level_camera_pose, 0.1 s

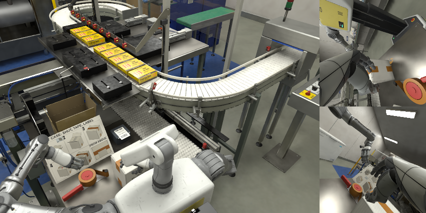R -160 1083 820, -59 79 17, -76 -62 21, 59, tips 13 14 134, 25 88 135, 7 89 135, -11 89 132. L -448 1073 849, 30 79 54, -88 0 48, 46, tips 14 -20 134, 25 -81 135, 7 -82 136, -12 -82 131. Base. Camera 1362, 1 62 78, 100 -1 0
R460771455441579517424438521059t500500500i500500500m500500500r500500500 L388768462530579554412500548046t500500500i500500500m500500500r500500500 B500500500

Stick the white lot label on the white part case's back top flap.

R460771455441579516424438521059i500499500 B511459527
